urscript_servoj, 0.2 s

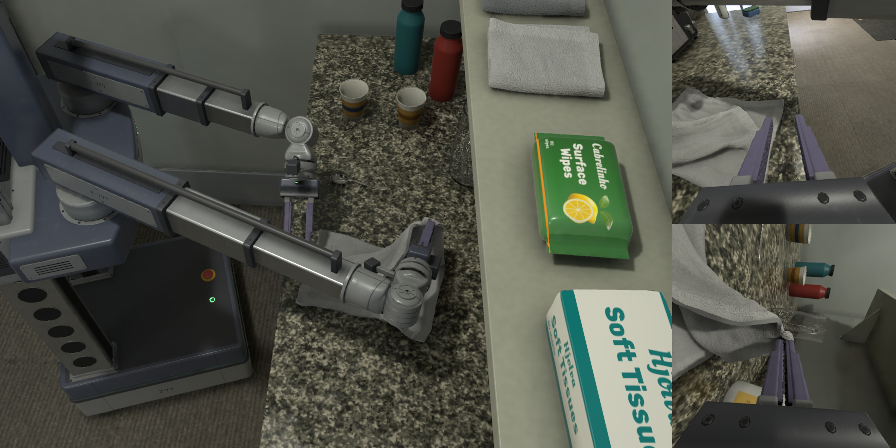R joints 42 167 167 73 -98 -3, 723 -467 140, 52 80 -29, 16 24 96, 2. L joints -38 97 102 55 -73 102, 462 -392 78, -25 -80 -55, -96 30 0, 31. Torso joints 600. Camera 364 -1160 1174, 14 58 -80, 97 -25 -1
servoj([0.7258, 0.167, 0.167, 1.2732, -1.7150, -0.0442]) # right
rq_move(247) # right
servoj([-0.6671, 0.097, 0.102, 0.9583, -1.2663, 1.7781]) # left
rq_move(155) # left
set_torso([0.600])

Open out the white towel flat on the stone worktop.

servoj([0.6687, 0.163, 0.163, 1.0922, -1.6516, -0.0488]) # right
rq_move(255) # right
servoj([-0.6610, 0.099, 0.104, 0.9625, -1.2934, 1.7598]) # left
